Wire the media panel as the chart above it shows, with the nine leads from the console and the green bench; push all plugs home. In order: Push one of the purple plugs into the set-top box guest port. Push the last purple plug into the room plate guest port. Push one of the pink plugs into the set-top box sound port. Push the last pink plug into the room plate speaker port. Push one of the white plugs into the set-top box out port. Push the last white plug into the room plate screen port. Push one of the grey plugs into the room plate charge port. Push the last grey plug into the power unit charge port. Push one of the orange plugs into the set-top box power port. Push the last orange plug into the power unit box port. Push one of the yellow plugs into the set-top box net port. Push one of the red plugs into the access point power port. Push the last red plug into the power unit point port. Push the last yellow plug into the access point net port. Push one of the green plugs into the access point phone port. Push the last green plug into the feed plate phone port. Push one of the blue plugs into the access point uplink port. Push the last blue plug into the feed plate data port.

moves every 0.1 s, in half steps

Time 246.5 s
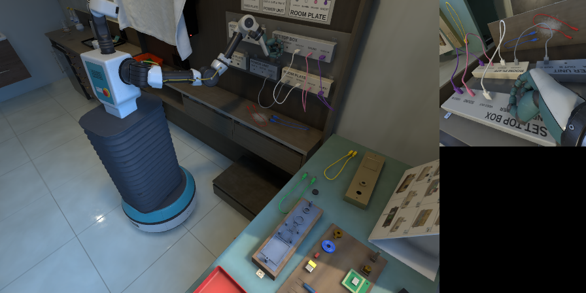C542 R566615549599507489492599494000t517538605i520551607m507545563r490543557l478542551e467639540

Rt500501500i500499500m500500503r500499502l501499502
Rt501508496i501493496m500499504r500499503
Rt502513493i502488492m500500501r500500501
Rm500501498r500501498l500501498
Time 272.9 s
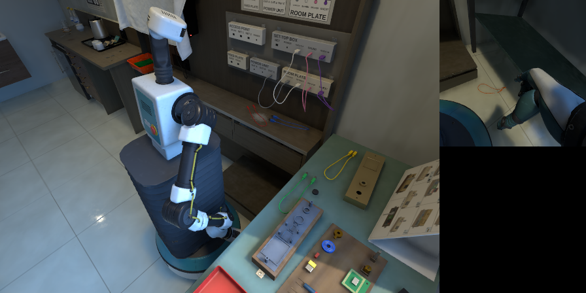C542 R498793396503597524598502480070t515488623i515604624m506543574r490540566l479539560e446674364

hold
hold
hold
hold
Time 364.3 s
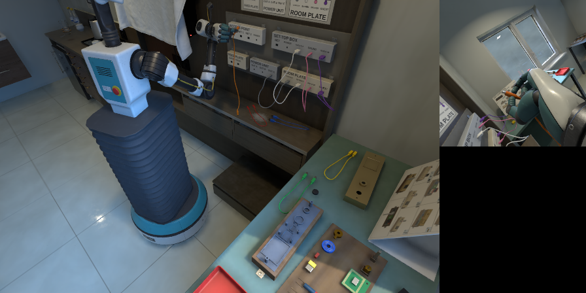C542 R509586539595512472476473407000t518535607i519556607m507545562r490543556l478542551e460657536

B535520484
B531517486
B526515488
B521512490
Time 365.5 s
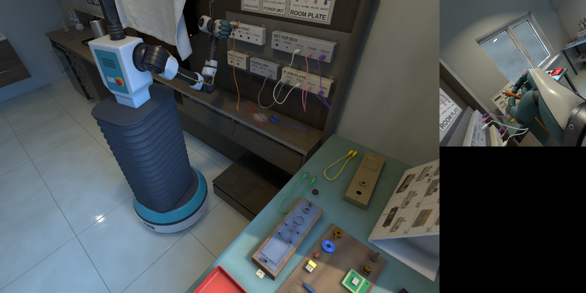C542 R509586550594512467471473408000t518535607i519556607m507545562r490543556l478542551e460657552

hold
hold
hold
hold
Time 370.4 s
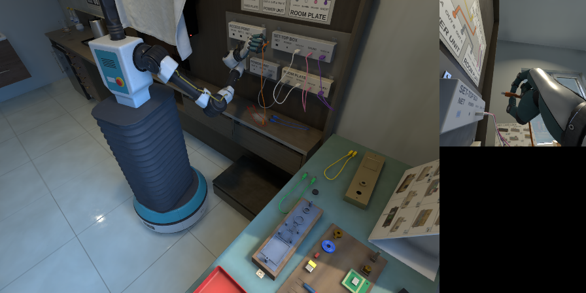C542 R545606541594502466491406467000t517536606i521556608m507545563r490543556l478542551e476655495

R573534486447498516500
R568528496457498513500i503487492
R559518507469498510500
R542508519483498506500
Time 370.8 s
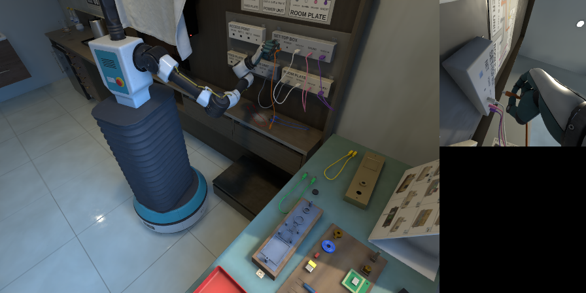C542 R560613539594500467500400498000t518536606i519556607m507545563r490543556l478542551e479646485

R529500525
R514498519
Rt502510495i502490495
Rt501506497i501494497m500500499
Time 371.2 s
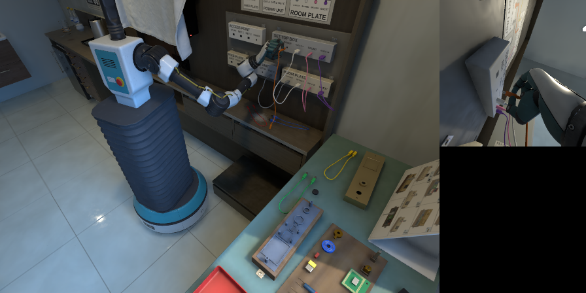C542 R564613543594501467501400501000t518536606i519556607m507545563r490543556l478542551e479649489

hold
hold
hold
hold
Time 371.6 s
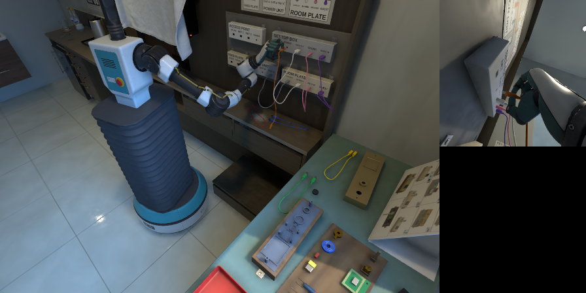C542 R564613542595501467501400501000t518536606i519556608m507545562r490543556l478542551e479649489

hold
hold
hold
hold
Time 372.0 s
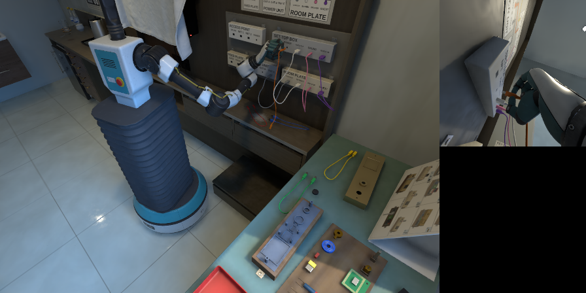C542 R564613542595501467501400501000t518536606i519556608m507545562r490543556l478542551e479649489

hold
R500498504
R503498508500498498500
R505498509
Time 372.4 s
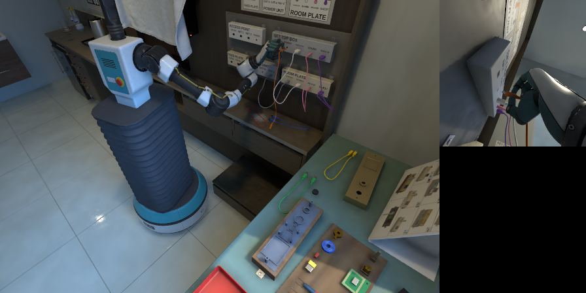C542 R565614543595500468501400501000t518536606i519556608m507545562r490543556l478542551e479650490

R505496509502496498500
R505496507
R503496506
R501496506
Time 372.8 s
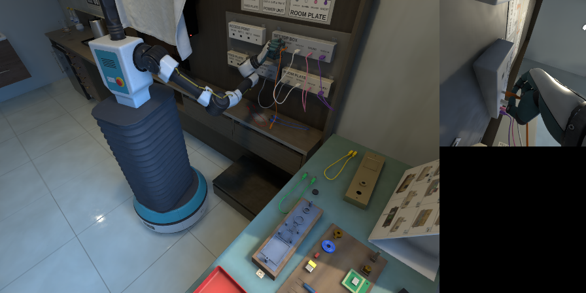C542 R566614545595500469500400500000t518536606i519556608m507545562r490543556l478542551e479651492

R500496504
R502496504
R502496504
R502498504t502508497i502492495m500500501
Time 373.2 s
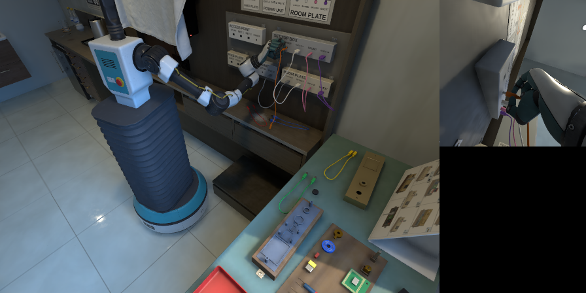C542 R567614545595500469500400500000t517536606i519556608m507545562r490543556l478542551e479651494

R500498504t502509496i502490494
Rt502511495i502489493
Rt502512494i502488492
Rt503514493i502487491
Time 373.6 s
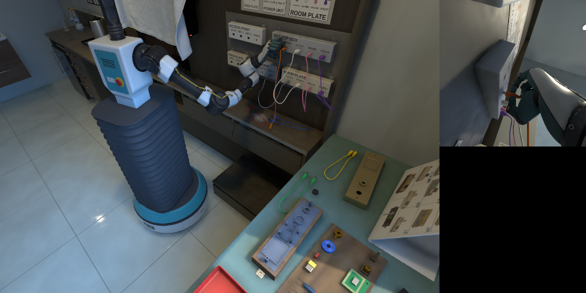C542 R567613545595500469499400500000t517536606i521556608m507545563r490543556l478542551e479651494

Ri500485489
hold
Ri502486490
hold
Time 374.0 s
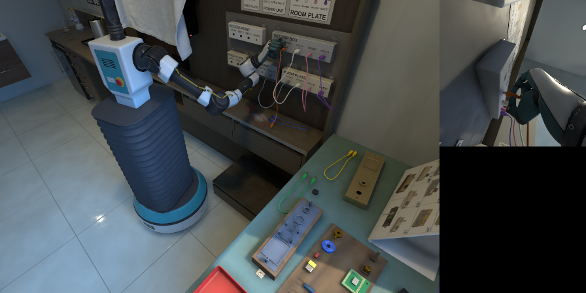C542 R567614546595500469500400500000t517536606i519556607m507545563r490543556l478542551e479651494

hold
hold
hold
hold
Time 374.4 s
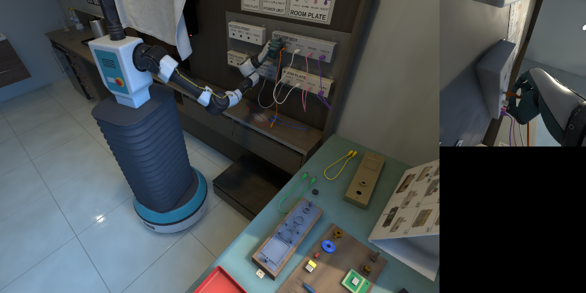C542 R567614546595500469500400500000t517536606i519556607m507545563r490543556l478542551e479651494

R505500506t504516492i503484489
R507502509t504517490i503482487
R511502511t504518490
R512504513
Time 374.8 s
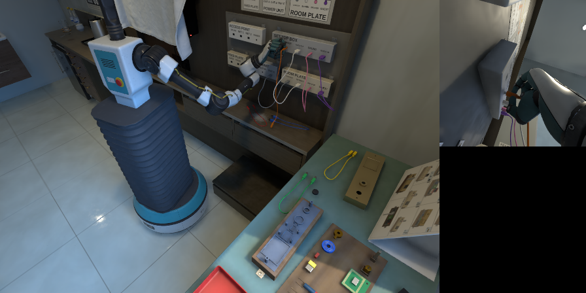C542 R568614546595500469499400499000t517537606i519556607m507545563r490543556l478542551e479652495

hold
R509504511
hold
hold
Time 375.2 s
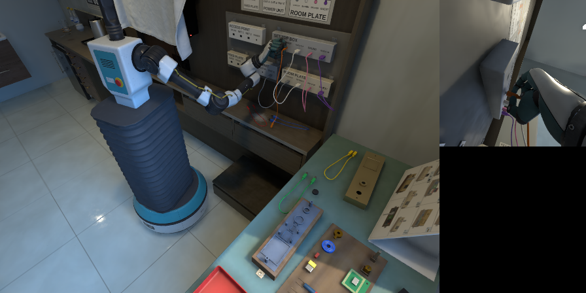C542 R568614546595499469499400499000t517537605i519556607m507545563r490543556l478542551e479652497

hold
R505502507
hold
hold
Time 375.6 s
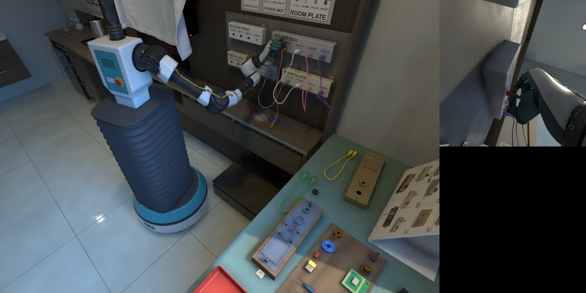C542 R569614547595499470499400499000t517537605i519556607m507545563r490543556l478542551e479652497

R507498509
R508496513
R508498515
R506500515
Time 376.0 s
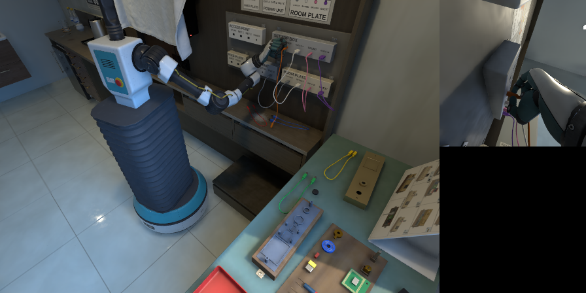C542 R569614547595500469499400499000t516537605i519556607m507545563r490543556l478542551e479653498

R504502516t504518489i504483488
R504506516
R508508513
R511508511
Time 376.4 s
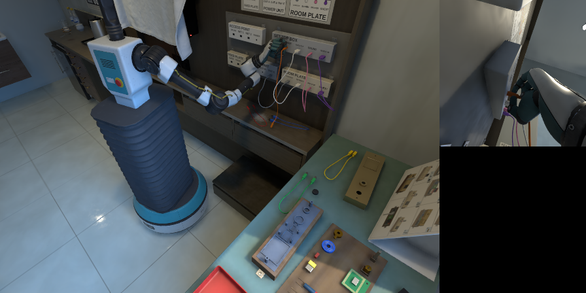C542 R569614547595499469499400499000t516538605i518557607m507545563r490543556l478542551e478653499

R513506507
R515504504
R513500507
R511498509
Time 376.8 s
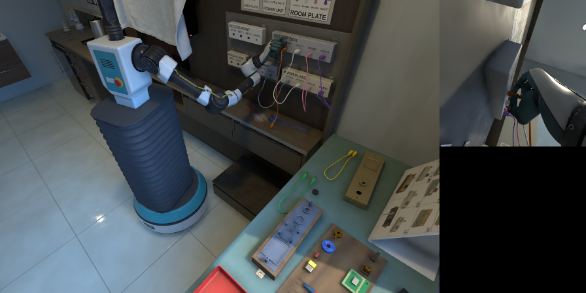C542 R569614547595499470499400499000t515538604i519557607m507545563r490543556l478542551e479653498

R507498509
R505500511
R505502511
hold
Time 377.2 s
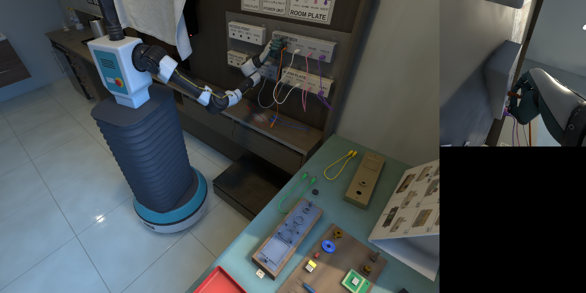C542 R569614547595499469499400499000t515538604i519557607m507545563r490543556l478542551e479653498

hold
R503498506t502509496i502490495
R498496500500500500500t500500499i500499500
Rt500498500i500502500
R496498502t500496502i499504500
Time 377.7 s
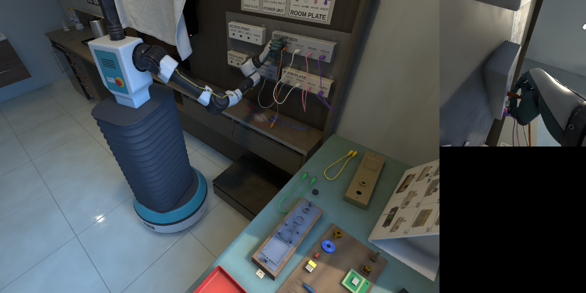C542 R569614547595499470499400499001t515536604i518558607m507545563r490543556l478542551e479652497

R485496506t500491502i499510500m500499503r500499502l500499501
R467496508t501489502i499511500m500499506r501497503l501497503
R441496513502502502500t502493501i499507500r500498506l500499504
R421502515503504506500t502498500i500502500m499500506r500499504l501499503
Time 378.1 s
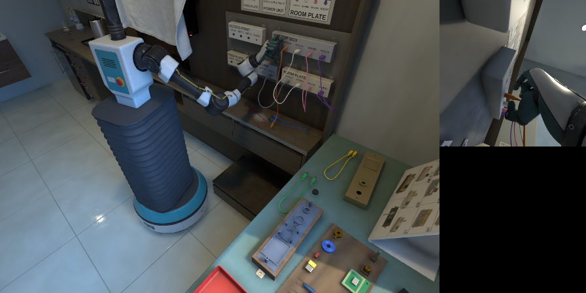C542 R563614549595500469500400499016t516526607i517569607m507544568r490540559l478540554e477654497

R403514511502506516500i500499500m499500505l501499505
R396528504499512526500m500499505r500500502
R401546495488518534500r500500502l500500504
R414560488478524535500r500500502l500500502
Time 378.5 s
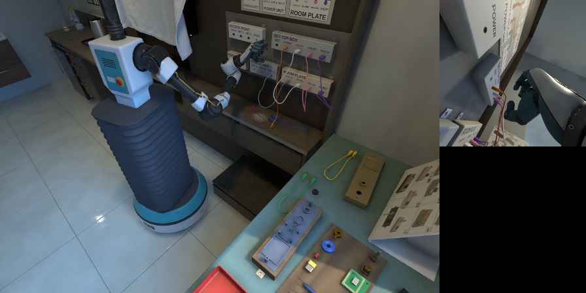C542 R543621550591515462516401500015t517526606i517568607m506543574r490540563l479539558e468663497

R436560483473524527500r500500502
R452550483474520521500r500500502
R473528491483512512500t500499500r500500502
R490508497
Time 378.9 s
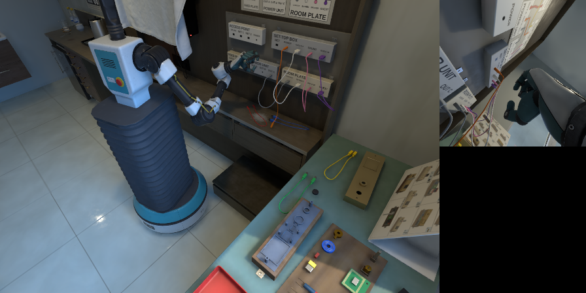C542 R533631546583521448532406513015t517526606i517568607m506543574r490540565l478539560e459670498

hold
hold
hold
B502502496
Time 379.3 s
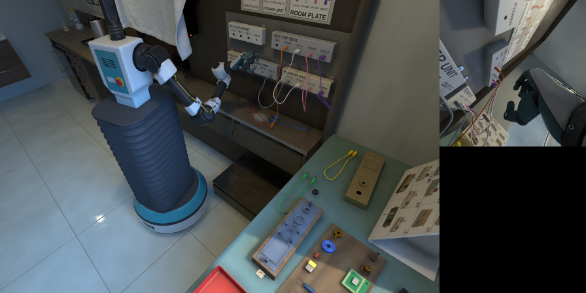C542 R533632546582521447532406513015t517525606i517568607m506543574r490540566l478539560e459670498

B506509485
B511518470
B518526455
B523532443
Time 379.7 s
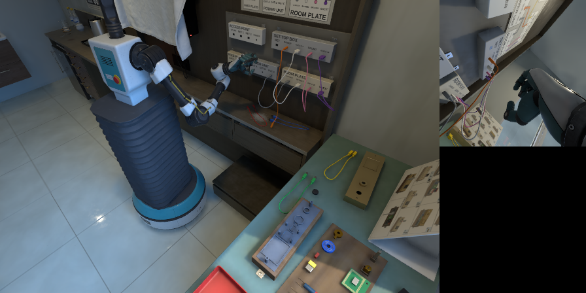C542 R529631538576521438533406509015t517525606i517568607m506543574r490540566l478539560e452671499

B526537436
B528539432
B527538433
B526536436
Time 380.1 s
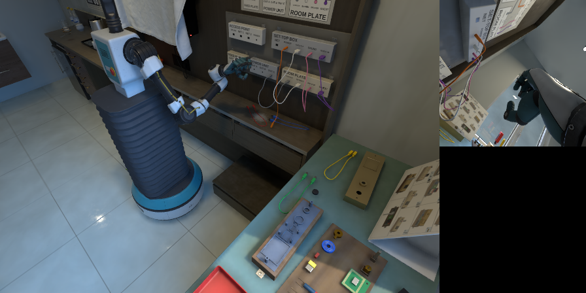C542 R520631525562521424535406503015t517525606i517568607m506543574r490540566l478539560e437670501

B522531446
B516523458
B510515473
R497498494 B504507488
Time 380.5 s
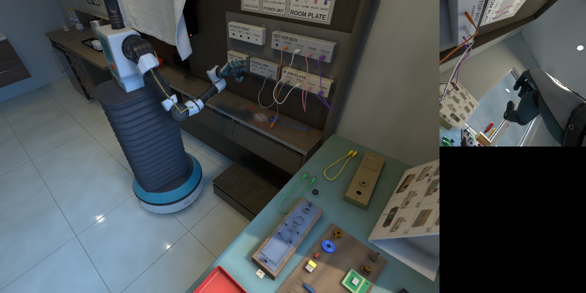C542 R514632520553521418535406499015t517525606i517568607m506543574r490540566l478539560e427670504

hold
hold
hold
hold
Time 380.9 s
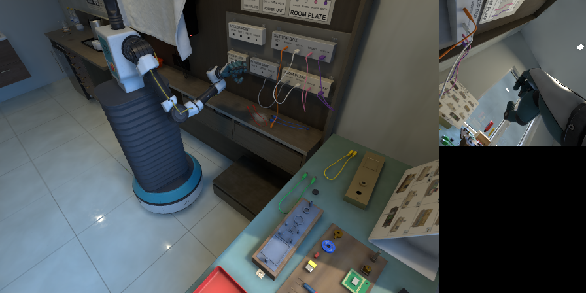C542 R514632518553521418535406499015t517525606i517568607m506543574r490540566l478539560e426670505

R494510497500502514500
R494526485499504530500
R495542472495506545500
R496550466488506554500
